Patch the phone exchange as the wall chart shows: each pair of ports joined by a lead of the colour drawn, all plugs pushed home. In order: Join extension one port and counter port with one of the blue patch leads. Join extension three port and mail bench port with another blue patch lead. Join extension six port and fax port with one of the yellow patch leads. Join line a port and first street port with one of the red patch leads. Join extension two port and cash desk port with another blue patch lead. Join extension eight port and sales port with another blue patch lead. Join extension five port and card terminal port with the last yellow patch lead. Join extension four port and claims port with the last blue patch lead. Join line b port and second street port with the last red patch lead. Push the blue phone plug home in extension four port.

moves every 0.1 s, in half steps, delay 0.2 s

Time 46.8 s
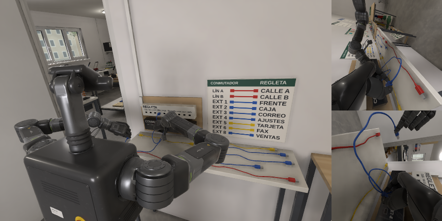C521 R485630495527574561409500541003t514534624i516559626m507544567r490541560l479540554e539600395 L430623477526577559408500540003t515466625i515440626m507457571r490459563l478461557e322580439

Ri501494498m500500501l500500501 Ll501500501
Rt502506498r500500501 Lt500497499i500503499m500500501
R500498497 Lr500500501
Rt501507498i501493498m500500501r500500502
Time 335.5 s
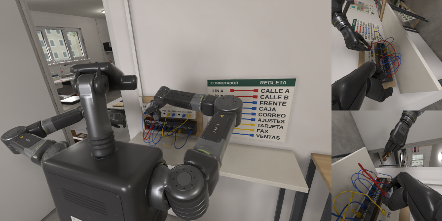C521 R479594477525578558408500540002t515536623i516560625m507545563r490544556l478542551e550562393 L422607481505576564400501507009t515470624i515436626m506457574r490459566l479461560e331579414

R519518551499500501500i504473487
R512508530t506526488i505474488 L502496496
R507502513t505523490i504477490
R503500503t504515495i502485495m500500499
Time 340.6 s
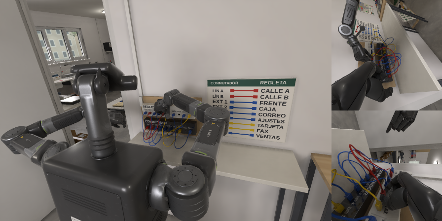C521 R487601503520571567405499530002t521536624i517561626m507545563r490544556l478542551e542574400 L422607480505577564400500507009t515470624i515436626m506457574r490459566l479461560e331580415

hold
Rt501500499
Ri500502500
Ri500503500
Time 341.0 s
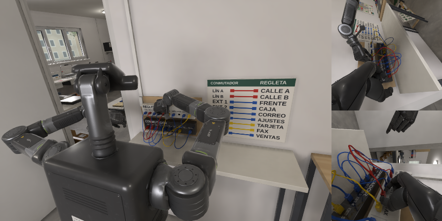C521 R487601502521571567405499530007t519532624i517563626m507545563r490544556l478542551e543573400 L422607481505577564400500507009t515470624i515436626m506457574r490459566l479461560e331580415

R502498496
R500494494 Lt500497500i501507499
R499490493t501501499
R496478484e503482497 Lt500497501i501506500
R494464470e512470489 Lt499497500i500504500
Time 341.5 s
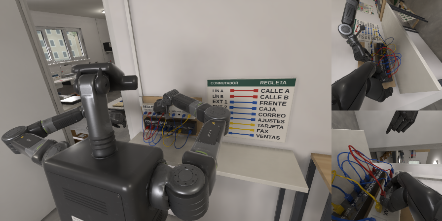C521 R486601502521571567405499530008t520532623i517564625m507545563r490544556l478542551e543573400 L422607481505577564400500507008t515470624i515437626m506457574r490459566l479461560e331580414

R490456449t500502500i500499500 Lt499496500i500504500
R489454425500502500500t497499501i499498500m500499505r500499502l500500502 L504496496t500495500i501505500
R500464407500504500500t496498502m500499506r500498506l501498505 L517502489500502500500t500495500i500505500
R518474400499510501500t496497501i499499500m499500506r500498504l501497506 L537504478500506500500t500495500
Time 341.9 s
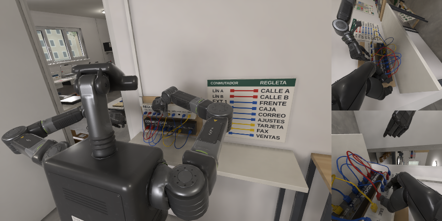C521 R485595497521571568405499530007t521533622i517565625m507545563r490544556l478542551e545568398 L422607481505577564400500507000t515466624i516444626m506457574r490459566l479461560e331580414

R542494402496516501500t497498501m499501504r500498506l501498503e561478442 L562510466501512499500t500495500
R565510403496520501500m500500502r500499505l500500502e567484434 L583512457503516500500t500497500
R577520404494524503500m500500502r500499505l500500502 L595516451503518500500t501490496i502511496m500500499r500500499l500500499e538476552
R582522406494526503500m500500502r500500502 L600516449503520500500t502479491i504522490m500500497r500500497l501500497e547472558
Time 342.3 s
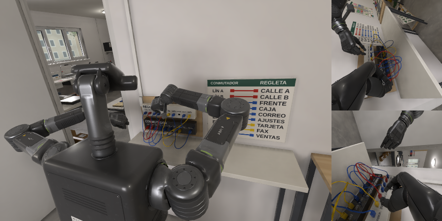C521 R486590480523571567406498535009t517531624i516564625m506545569r490541560l478540556e557562388 L427608478506577564400500510000t515461625i516448626m506457574r490459566l479461560e333578418

R582520406494526503500m500500502r500500501 L600516449501520499500t504468484i507533482e558470561
R582524406493526501500m500500502l500500501 L599518447501520499500t505467482i507533480m500500497r500500497l501500497e565474562
R582522406493526501500 L597516449501520499500i507533480m500500497r500500497l501500497e572476561
R582522406494526503500m500499501 L597518449503520500500t506472486i506528484m500500497
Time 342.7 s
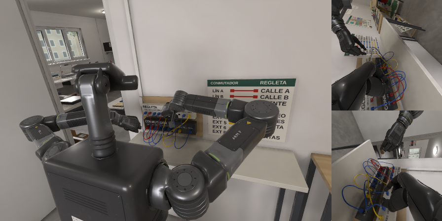C521 R504594458534573559414498551009t515530624i516564625m506545572r490540565l478540558e571562372 L449612468516576564403500524000t514459624i517450625m506457572r490460563l479461558e343573430

R574520416496524501500m500499501 L591518463504518499500t508468483i507532480m500500497r500500497l500500498
R558516434496518501500 L582514488506514497500t508469483m500500497r499500497l500500498
R536510457496512501500m500500501l501499501 L566512523509508495500t508468483m500500497l500500498
R517504481497506500500 L550510555513504493500m500500497r500499498l500499498
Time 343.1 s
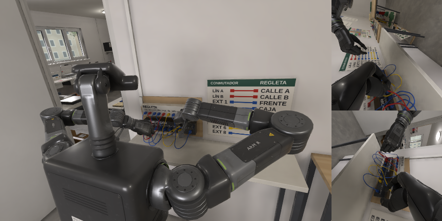C521 R520599440542576550424498565009t515530624i516564625m506544573r490540566l478540559e580565354 L469616458524574562407500537000t511457623i517451625m506457568r491460560l480461555e358569442

L538510572513502493500m500500497r500499498
L533508576511500495500m500499498l500499499e531504515
L529508569509500495500r500499499l500499499
L525508561506500497500m500499499l500499499
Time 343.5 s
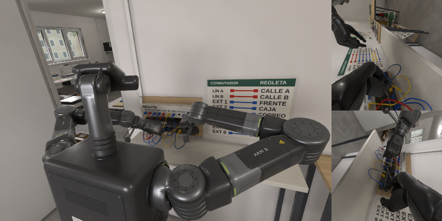C521 R525601434544577547428499569009t515530624i516564625m506544574r490540566l479539560e582567347 L481618467529569566409500541000t510457623i517452625m506457565r490459557l479460552e369571448

L523512556m500499499r500498499l500499499
L521508557i507532480l500499499
L523508556r499499499
L520508553
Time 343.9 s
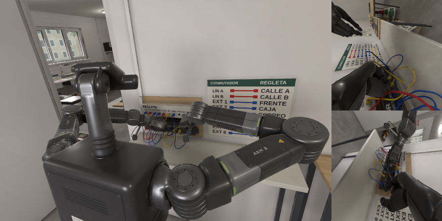C521 R525601434544577547428499569009t515530624i516564625m506544574r490540566l479539560e582567347 L487621481530566569409500540000t510457623i517452625m506455563r490458556l478459551e375571450

L517506544
L512504533
L507500519
hold
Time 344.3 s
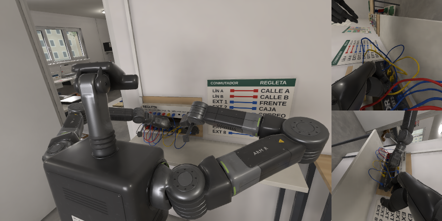C521 R525601435544577547428499569009t515530624i516564625m506544574r490540566l479539560e582567347 L491623492530566569409500540000t510457623i517452625m506455563r490457556l478458551e382570452

hold
hold
hold
hold
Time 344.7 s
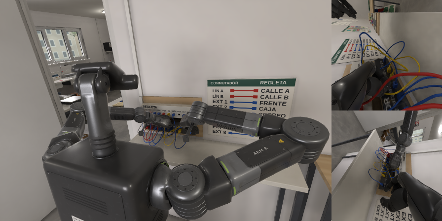C521 R525600434544577547428499569009t515530624i516564625m506544574r490540566l479539560e582567347 L492623495530566569409500540000t510457623i517452625m506455563r490457556l478458551e384569452

L499500499
R496498498
hold
hold
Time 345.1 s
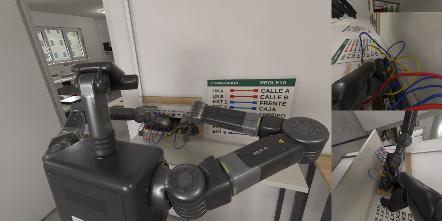C521 R525601434544577547428499569009t515530624i516564625m506544574r490540566l479539560e582567347 L492623495531566569409500540000t510457623i517452625m506455563r490457556l478458551e384569452

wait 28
Lt509470485i507530482r500500501
Lt507484492i503516491m500501504r500501504l500500502
Lt505503499i499494500m500501509r500502508l501502507
Lt505512501i498483502m500499508r500501505l501502505
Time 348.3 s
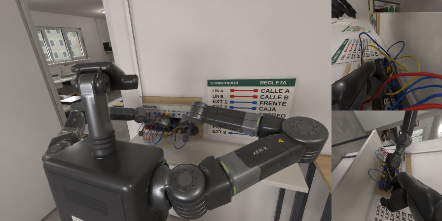C521 R524601434544577547428499569009t515530624i516564625m506544574r490540566l479539560e582567348 L492623495530566569409500540000t510457623i517452625m506455563r490457556l478458551e384570452

Lt503512502i498487501m500500506l500501504
Lm500501504r500500502l500501503
Ll500501504
Lt500501500r500500502l501500504
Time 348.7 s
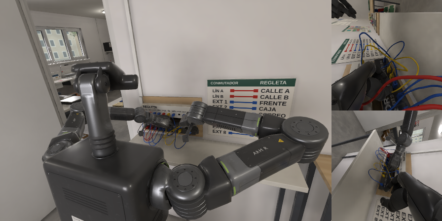C521 R524600434544577547428499569009t515530624i516564625m506544574r490540566l479539560e582567348 L492623495530566569409500540006t515468624i515438626m506455572r490459562l478460556e384570452

Lr500500502l501500505
hold
Lr500501501
hold
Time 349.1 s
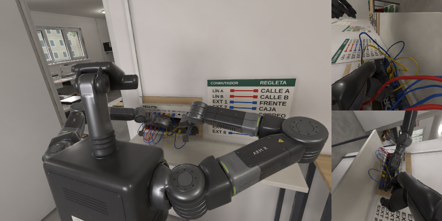C521 R524601434544577547428499569009t515530624i516564625m506544574r490540566l479539560e582567348 L492623495531566569409500540008t515470625i515437626m506457574r490459565l479461560e384570452

L500500500
L501504504e510494502
L504512510l500500499
L507518513
L505522514
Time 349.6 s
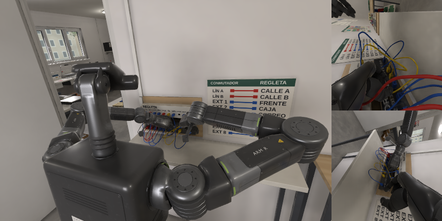C521 R524600434544577547428499569009t515530624i516564625m506544574r490540566l479539560e582567348 L492624495531566569409500541008t515470625i515437626m506457574r490460566l479461562e384569453

R499498499 L504520510l500500499
L501514504l500500499
L500506500l500500499
Li500499500l500500499
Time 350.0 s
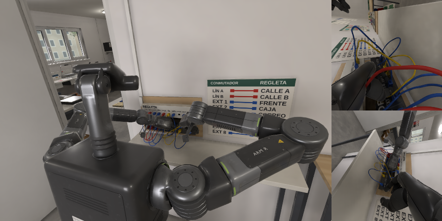C521 R524601435544577547428499569009t515530624i516564625m506544574r490540566l479539560e582567348 L494628498530566569409500541008t515470624i515437626m506457574r490460566l479461561e387571453

hold
Li500498500
Lt500498500i500501500
Lt500495500i500505500
Lt500495500
Lt500495500i500501500
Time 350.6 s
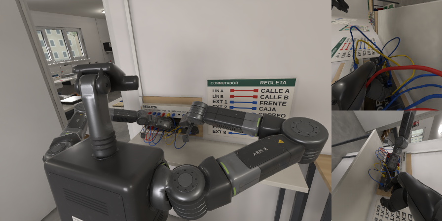C521 R524601435544577547428499569009t515530624i516564625m506544574r490540566l479539560e582567348 L494629498530566569409500541007t515469624i516438625m506457574r490460566l479461560e387571454

Lt501495498i501506498
Lt502481493i503520492m500500498r500500498l500499498
Lt504470486i506531485m500500497r500500497l501500497
L499498499t504466483i507535481m500500497l501500497
Li507534482m500500497r500500497l501499497
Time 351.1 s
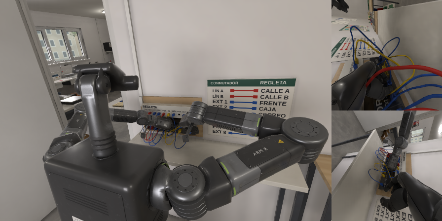C521 R524601435544577547428499569009t515530624i516564625m506544574r490540566l479539560e582567348 L494629498530566569409500540001t515465624i516440626m506457574r490460565l479461560e388571454

Lm500500497r500500497l501500497
Lm500500497l500500498
Lm500500497r500499497l500500498
L499498499
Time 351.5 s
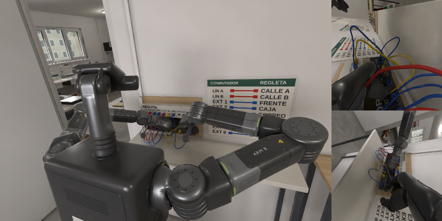C521 R524601435544577547428499569009t515530624i516564625m506544574r490540566l479539560e582567348 L494629498530566569409500540000t515464624i516441625m507456570r490460561l479460556e387571454

L500498500m500500497r500499497l500499498
L500498503
L501498507m500500497r500499498l500499498
L502500514
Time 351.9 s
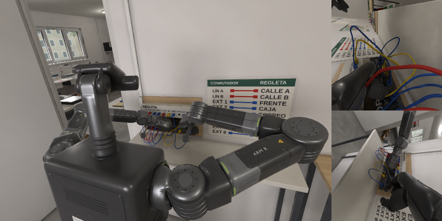C521 R524601435544577547428499569009t515530624i516564625m506544574r490540566l479539560e582567348 L494629498531566569409500541000t515464624i516441625m507456567r490459559l479460554e388571454

L504500518
R500500500 L504500518t504467484m500499498r500499499l500499499
L504500518
hold
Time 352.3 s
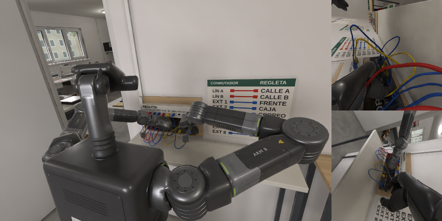C521 R524600434544577547428499569009t515530624i516564625m506544574r490540566l479539560e582567348 L494629499531566569409500541000t515464624i516441625m507456564r490458557l478459552e389572454

hold
L503500511r499499500
L501500507t502473488i505529486m500500502r499500501l500501501
L501500501t500489496i502513495m500500504r500501506l501502503
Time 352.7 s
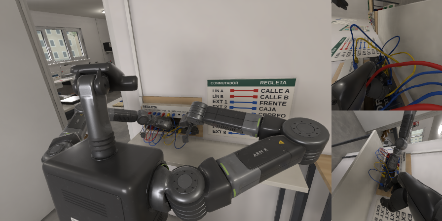C521 R524600434544576547428499569009t515530624i516564625m506544574r490540566l479539560e582567348 L494629499531566569409500541000t516463624i516441625m507455562r490458556l478458551e389572454

L500498497t499503500i499498499m500501509r501503506l501502507e497488497
L500498497t499506501i499495500m500501506r500502507l501501504
L500498497t499506501
Lt499506500i499495500m499500502r500499503l500500502
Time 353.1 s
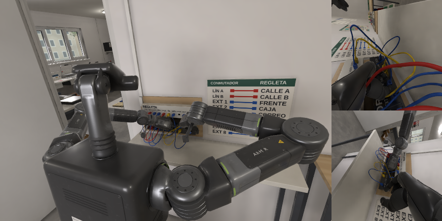C521 R525601434544577547428499569009t515530624i516564625m506544574r490540566l479539560e582567348 L494629499531566569409500541002t516465624i516440625m507456567r490459560l479460554e388571454

Lt499504500r500500502
Li499495501m500500502r500500502
Lm500500502l500500501
Lm500500502l500500501
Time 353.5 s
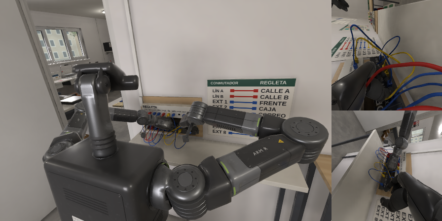C521 R525601435544577547428499569009t515530624i516564625m506544574r490540566l479539560e582567348 L494629499531566569409500540007t515469624i516438625m506457571r490460565l479460557e388570454

Lt500503501i499496501m500500502
L499498496t501503501
L497494494
L495486489
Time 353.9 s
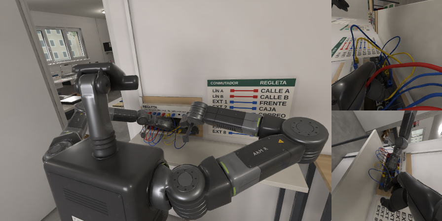C521 R525601434544577547428499569009t515530624i516564625m506544574r490540566l479539560e582567348 L494629499531566569409500540009t514470624i515436626m506457574r490460566l478460559e388570454

L489476480
L483466464t501500500i500501500
L474464447t500498499i500503499
L466462433
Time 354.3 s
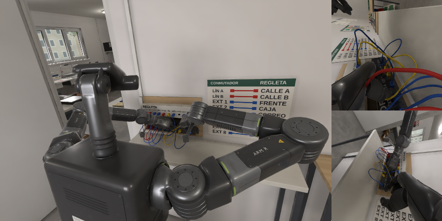C521 R525601435544577547428499569009t515530624i516564625m506544574r490540566l479539560e582567348 L493626496530566569409500541013t515473625i515433626m506457574r490460566l478460559e387569453

L461464424
L457458417497494500500
L453452415493490501500
L451440420490484504500e457470475
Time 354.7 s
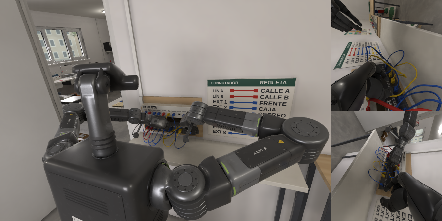C521 R525601434544577547428499569009t515530624i516564625m506544574r490540566l479539560e582567348 L486619482530566569408500540009t515470624i515436625m506457574r490460566l478460559e376569450

L448430422486478505500e461460474
L448428428486476505500e468456472
L451434434486476505500e475458474
L460446449487480504500
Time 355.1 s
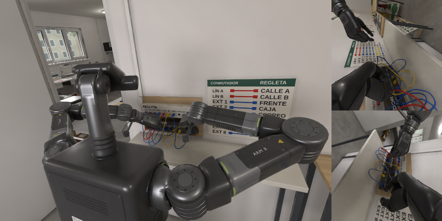C521 R525601434544577547428499569009t515530624i516564625m506544574r490540566l479539560e582567348 L475607466520571567404501528009t515470624i515436625m506457574r490460566l478460559e366565445

L473464465490486504500
L485478481494492503500
hold
hold
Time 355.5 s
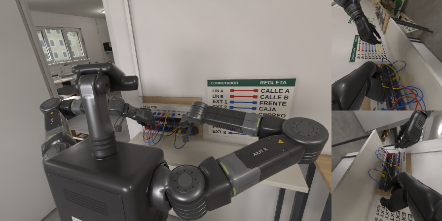C521 R524601434544577547428499569009t515530624i516564625m506544574r490540566l479539560e582567348 L468598458512576564401501517009t515470624i515436625m506457574r490460566l478460559e362558441

hold
hold
L500498497
hold
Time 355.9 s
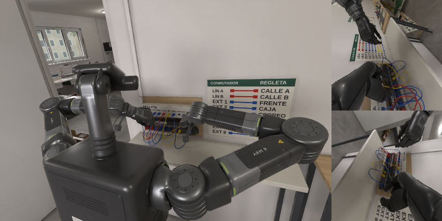C521 R525601434544577547428499569009t515530624i516564625m506544574r490540566l479539560e582567348 L468597457510577564401500516009t515470624i515436625m506457574r490460566l478460559e362557440

hold
hold
hold
hold
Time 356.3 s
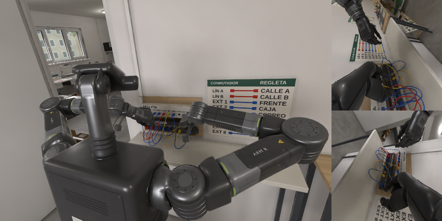C521 R524601434544577547428499569009t515530624i516564625m506544574r490540566l479539560e582567348 L468597457510577564401500516009t515470624i515436625m506457574r490460566l478460559e362557440

hold
hold
hold
hold
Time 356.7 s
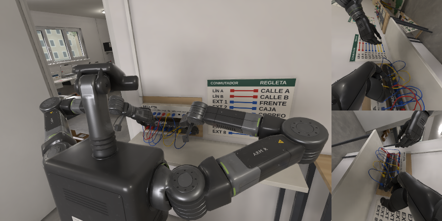C521 R524601434544577547428499569009t515530624i516564625m506544574r490540566l479539560e582567348 L468597457510577564401500516009t515470624i515436625m506457574r490460566l478460559e362557440

done
